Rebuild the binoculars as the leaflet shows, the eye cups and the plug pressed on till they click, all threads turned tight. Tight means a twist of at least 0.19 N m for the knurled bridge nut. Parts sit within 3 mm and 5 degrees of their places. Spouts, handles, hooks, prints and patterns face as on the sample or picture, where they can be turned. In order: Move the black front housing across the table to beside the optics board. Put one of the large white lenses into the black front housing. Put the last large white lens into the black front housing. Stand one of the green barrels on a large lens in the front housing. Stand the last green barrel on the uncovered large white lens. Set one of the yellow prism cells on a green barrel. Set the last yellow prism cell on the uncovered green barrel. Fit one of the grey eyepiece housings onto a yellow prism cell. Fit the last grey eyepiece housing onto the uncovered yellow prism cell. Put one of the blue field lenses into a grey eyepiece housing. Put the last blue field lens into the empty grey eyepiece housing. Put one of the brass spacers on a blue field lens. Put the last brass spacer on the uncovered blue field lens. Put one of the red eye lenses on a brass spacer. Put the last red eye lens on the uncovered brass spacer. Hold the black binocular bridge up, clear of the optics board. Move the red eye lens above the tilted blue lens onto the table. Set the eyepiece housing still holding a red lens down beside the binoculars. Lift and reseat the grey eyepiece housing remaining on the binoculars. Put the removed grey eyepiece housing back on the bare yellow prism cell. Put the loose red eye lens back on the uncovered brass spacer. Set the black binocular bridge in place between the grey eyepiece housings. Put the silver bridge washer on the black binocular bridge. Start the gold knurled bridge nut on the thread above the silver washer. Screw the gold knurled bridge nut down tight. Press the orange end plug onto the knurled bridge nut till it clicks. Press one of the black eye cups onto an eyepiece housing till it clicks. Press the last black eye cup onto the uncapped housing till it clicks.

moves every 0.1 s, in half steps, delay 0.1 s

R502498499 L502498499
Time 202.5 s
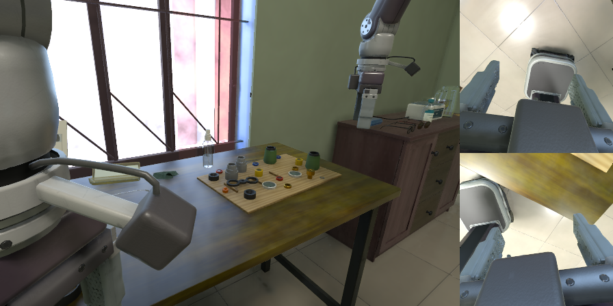C519 R588536421500600500532500595094e596423380 L472553276499600500532501595094e513440263

B502497499
B509490495
B518479490
L498500504 B526469485
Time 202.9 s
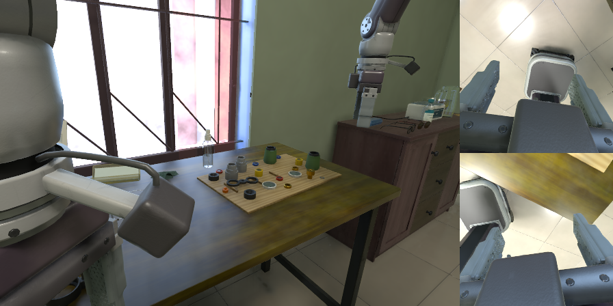C519 R588536423500600501533499594094e596423382 L471552279499600500533500594094e512441266

B533460481
B538454477
B541450476
B541450476
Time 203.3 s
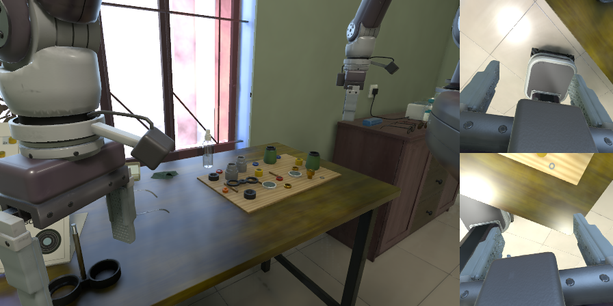C519 R588536446500600500539500592094e594423401 L462553309499600500538501592094e504441289

B540452476
B536456478
B532462482
B525471486
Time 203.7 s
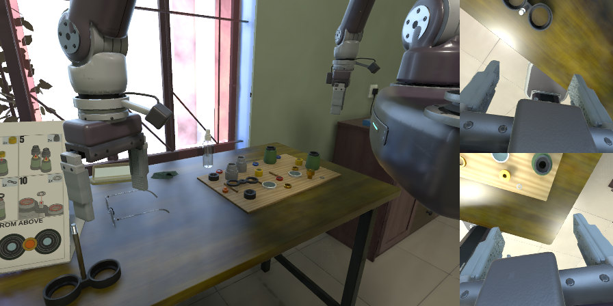C519 R590537471500600500544500590094e593423426 L456553342499600499544501590094e496440321

B517481490
B507491495
R501494490
hold
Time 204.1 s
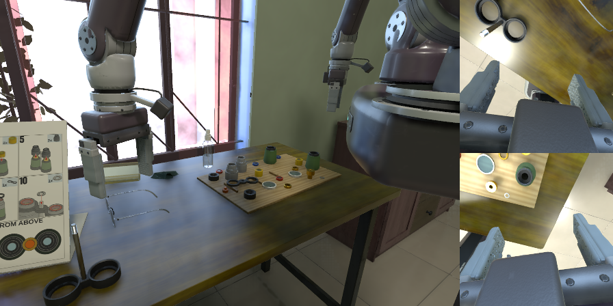C519 R591537480500600500547500588094e593423437 L454553354499600499547501588094e493440335

hold
hold
hold
hold
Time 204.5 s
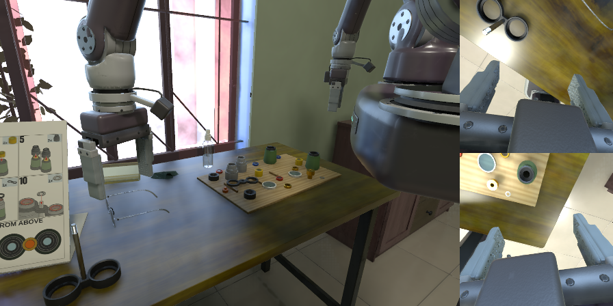C519 R591536479500600500547500588094e593423437 L454553353499600500547501589094e493441335

hold
hold
hold
hold
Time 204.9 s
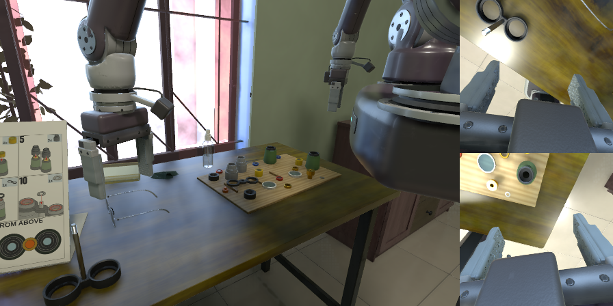C519 R592536479500600500547500588094e593423437 L454552353499600500547501589094e493440335

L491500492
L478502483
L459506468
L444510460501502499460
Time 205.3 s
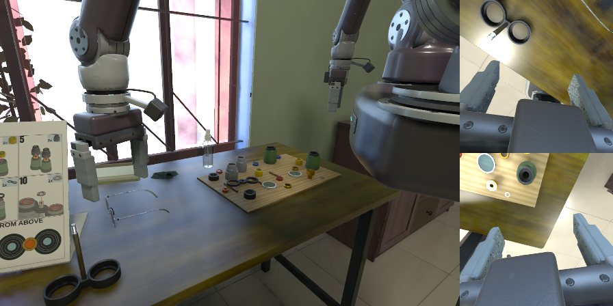C519 R591536479500600500547500588094e593423437 L451553351499600500547501588094e492441334

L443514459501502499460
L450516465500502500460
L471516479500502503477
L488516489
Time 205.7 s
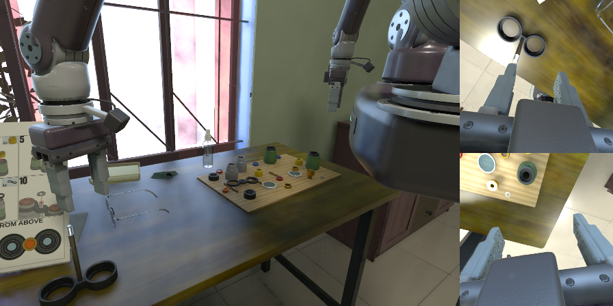C519 R591536479500600500547500588094e593423437 L440556344501600500548500588039e485448329

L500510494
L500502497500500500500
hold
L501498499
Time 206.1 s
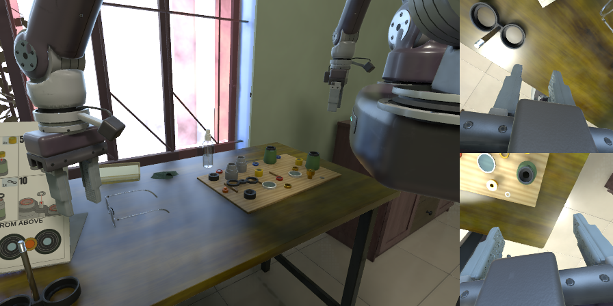C519 R591536479500600500547500588094e593423437 L439558343500600500548500588038e484450328

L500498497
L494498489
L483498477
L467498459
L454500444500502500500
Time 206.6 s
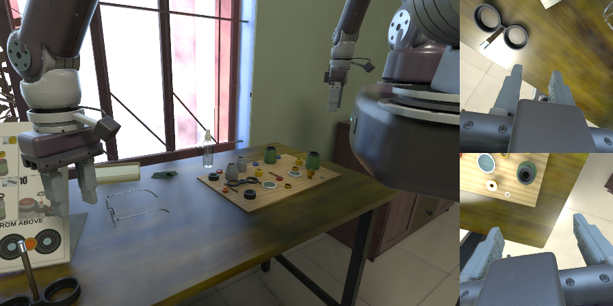C519 R591536479500600500547500588094e593423437 L438558341500600500548500588038e483450327

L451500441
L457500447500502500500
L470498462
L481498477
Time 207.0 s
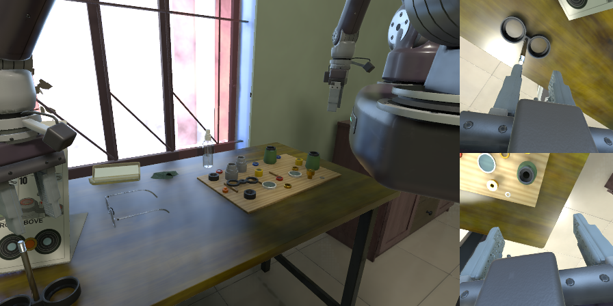C519 R591536479500600500547500588094e593423437 L428558330501600500549499587038e479455320

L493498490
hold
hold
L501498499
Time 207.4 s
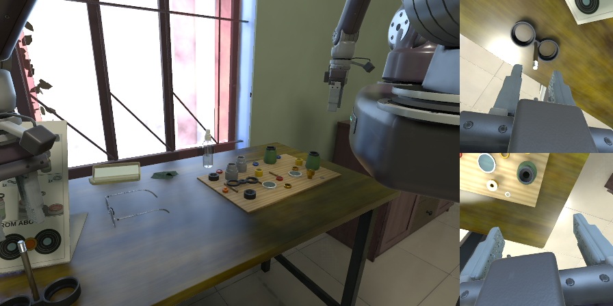C519 R591536479500600500547500588094e593423437 L425558327500600500549500587038e478456318

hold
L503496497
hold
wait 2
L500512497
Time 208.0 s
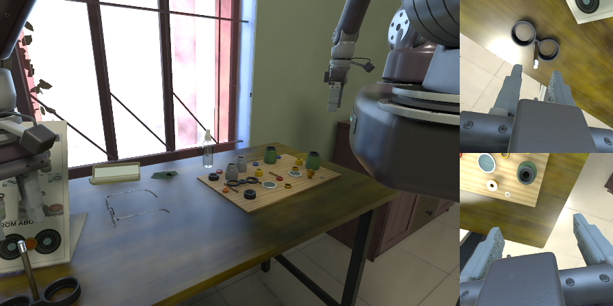C519 R591536479500600500547500588094e593423437 L426558327500600500549500587038e478456318

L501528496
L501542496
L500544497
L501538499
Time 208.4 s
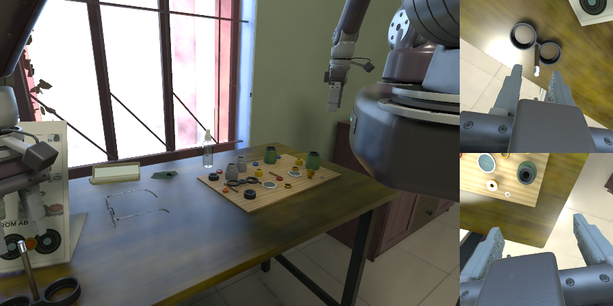C519 R591536479500600500547500588094e593423437 L426564327501600500549500587038e477460318

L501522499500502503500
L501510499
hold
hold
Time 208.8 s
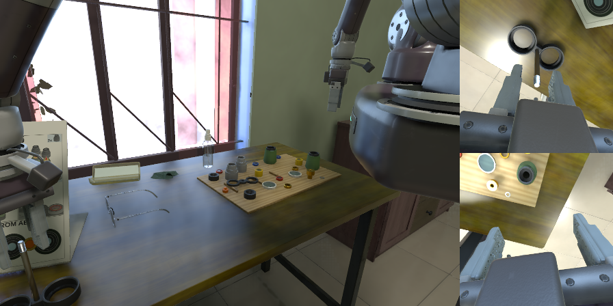C519 R591536479500600500547500588094e593423437 L425569327500600500550500587038e476464319

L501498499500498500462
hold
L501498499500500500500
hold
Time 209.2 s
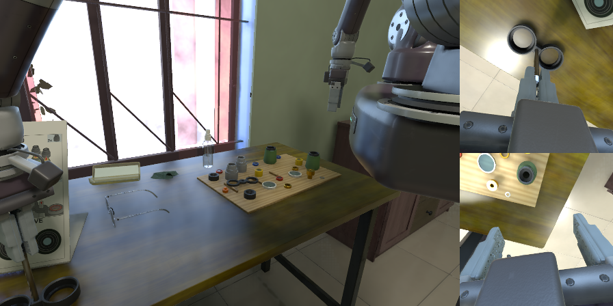C519 R591536479500600500547500588094e593423437 L425569327500600500549500587007e476464319

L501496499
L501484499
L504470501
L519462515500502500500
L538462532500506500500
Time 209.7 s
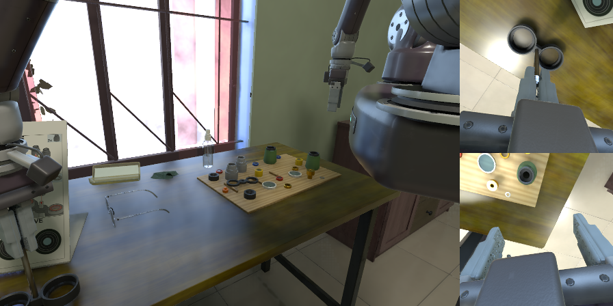C519 R591536479500600500547500588094e593423437 L426566327500600500550500587007e477462319

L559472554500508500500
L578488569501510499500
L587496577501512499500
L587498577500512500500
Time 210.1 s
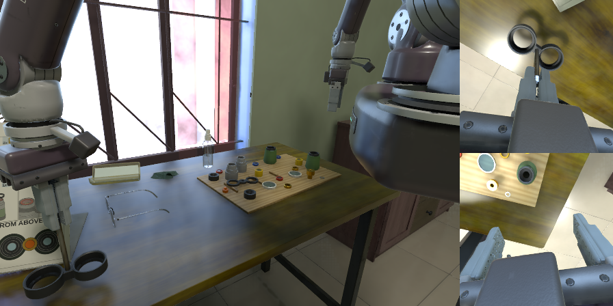C519 R591536479500600500547500588094e593423437 L437561337499600500554501584007e482452325

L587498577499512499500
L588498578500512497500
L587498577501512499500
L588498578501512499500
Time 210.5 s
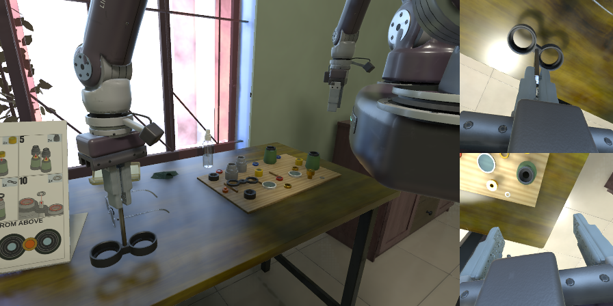C519 R591536479500600500547500588094e593423437 L454561354499600499561501579007e490447336

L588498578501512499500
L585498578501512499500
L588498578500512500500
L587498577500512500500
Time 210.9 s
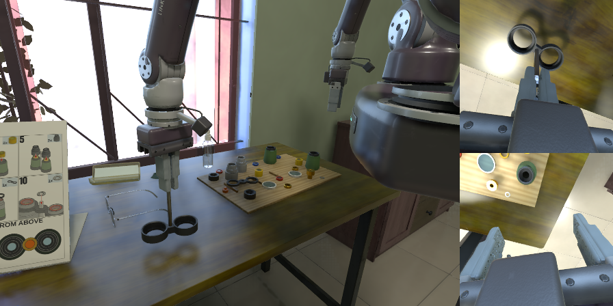C519 R591536479500600500547500588094e593423437 L472561371499600500568501574007e500444348

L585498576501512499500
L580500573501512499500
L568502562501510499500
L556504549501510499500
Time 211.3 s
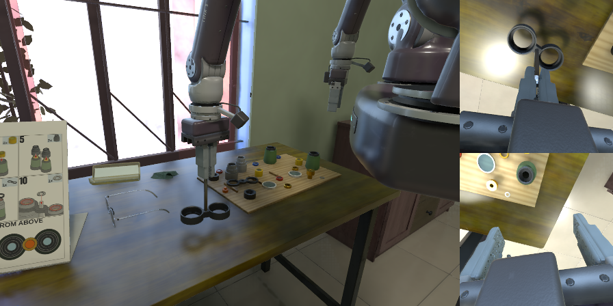C519 R591536479500600500547500588094e593423437 L489561387499600499574501568007e512444358

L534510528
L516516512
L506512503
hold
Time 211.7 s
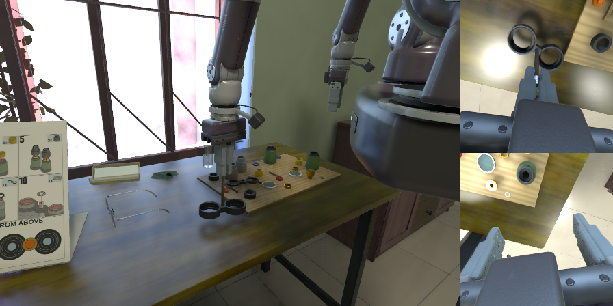C519 R591536479500600500547500588094e593423437 L497564394500600500576500564007e516447363

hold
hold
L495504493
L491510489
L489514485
